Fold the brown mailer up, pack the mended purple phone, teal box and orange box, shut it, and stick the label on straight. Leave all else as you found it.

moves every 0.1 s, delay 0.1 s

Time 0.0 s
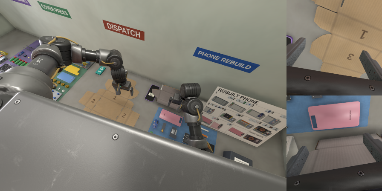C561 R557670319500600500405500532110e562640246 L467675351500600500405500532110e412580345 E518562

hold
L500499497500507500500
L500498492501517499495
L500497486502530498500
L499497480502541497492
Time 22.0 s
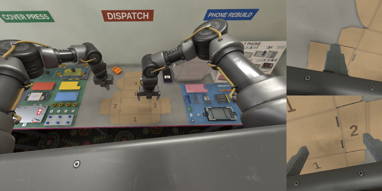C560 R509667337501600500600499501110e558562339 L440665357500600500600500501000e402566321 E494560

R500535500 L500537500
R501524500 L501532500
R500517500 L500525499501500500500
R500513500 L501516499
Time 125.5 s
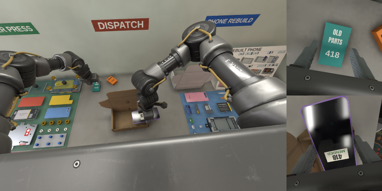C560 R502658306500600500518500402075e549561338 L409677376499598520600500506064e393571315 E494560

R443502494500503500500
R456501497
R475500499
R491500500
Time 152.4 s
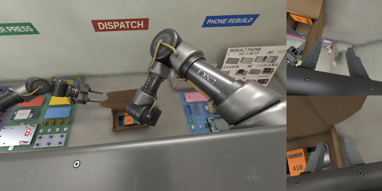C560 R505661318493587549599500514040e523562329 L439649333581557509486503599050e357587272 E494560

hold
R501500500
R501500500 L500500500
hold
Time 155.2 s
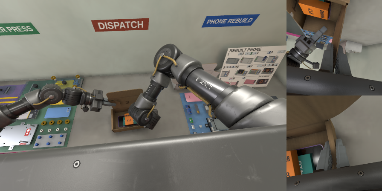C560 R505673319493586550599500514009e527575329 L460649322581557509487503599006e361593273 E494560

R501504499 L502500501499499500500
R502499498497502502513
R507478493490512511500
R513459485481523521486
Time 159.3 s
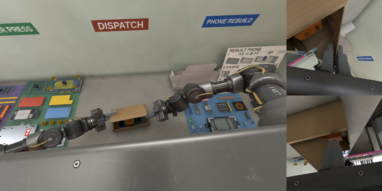C560 R505661305430571490514500401000e612587318 L462654309575541551490430571006e358604244 E494560

hold
hold
R511494504500498501500e508489500
R520486510500496501500 Le500499503
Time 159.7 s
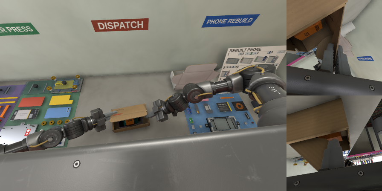C560 R505661305430571490514500401000e612588318 L462654309575541551490430571006e358604244 E494560

R522469515500496500500
R512454515500497500500
R496445511
R481447504
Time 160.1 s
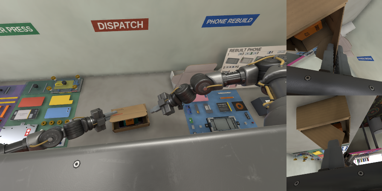C560 R512648310430571487518500402000e617577319 L462654309575541551490430571006e357603245 E494560

R464461492e467479526
R451473483
R443484477
R441488476 L500501500
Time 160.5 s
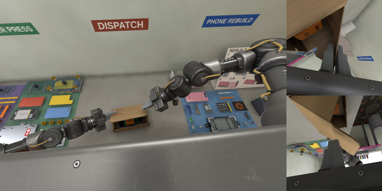C560 R497634307430571487519500402000e608568327 L462654309575541551490430571006e358603245 E494560

R440493477
R444499477e430505516
R464508476503500501500
R487516477507500501500
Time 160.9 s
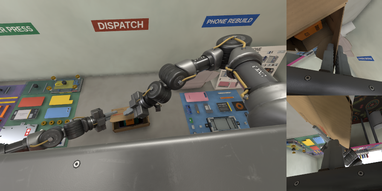C560 R476632298430571487519500402000e582570336 L462654309575541551490430571006e358604245 E494560

R503526480512500502500
R505532486515500503500
R503535495517499504500 L500499502499499499500
R501533504517499503500 L500498502
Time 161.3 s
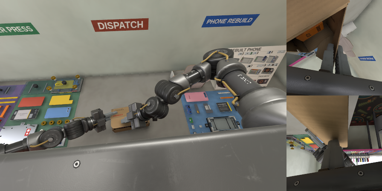C560 R474641292428569498518517403000e575582334 L462655309575542551492430571006e358604245 E494560

R500528512516500502500
R500523516514501502500
R499517518512501502500
R500513515509501501500 L501499498501501498500
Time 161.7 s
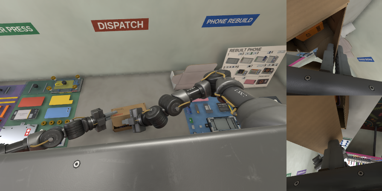C560 R473650295425565511518536408000e583601323 L462655309575542552491430571006e358604245 E494560

R502514507506501500500 L502502496507501500500
R503519500503501499500e505514487 L502505493514501501500
R504521495 L502509490520500503500
R504519493 L502511490522500504500
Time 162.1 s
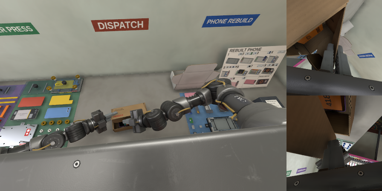C560 R473655296425564515517542411000e586608317 L462656308574537556492422562006e359606242 E494560

R504517493 L502512491521501504500
R503511493499500499500 L502511493518501504500
R505497491493501496500e495494507 L501508494512501502500
R507483489486501491500e482476526 L501505496
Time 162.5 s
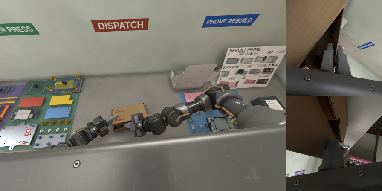C560 R474661292425565514518540410000e587612312 L463660306572525565496408540006e363612235 E494560

R509476497481502488500e471457540
R510480510478502485500e466441547 L500502498500501500500
R512484520476502483500e471435543
R513491525482502486500
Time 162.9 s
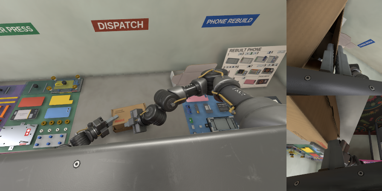C560 R477653292436577498520514403000e579600324 L463660305572523565496407537006e364613234 E494560

R512497527490501492500
R509506519
R504508510499500499500 L500501499500500500511
R501508502
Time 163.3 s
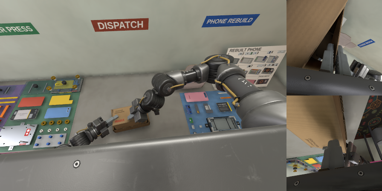C560 R481652300443582489519500402000e577587331 L463660305573523565496407537006e364613234 E494560

R500504500
hold
L499500500
L494498496
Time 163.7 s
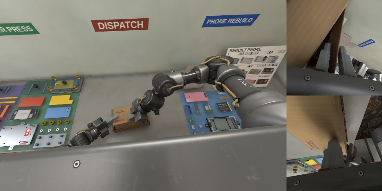C560 R481653300444582489519499402000e578588331 L463660305573523565496407537017e364613234 E494560

L487496489
L473491477
L461487466
R500507498 L455481466
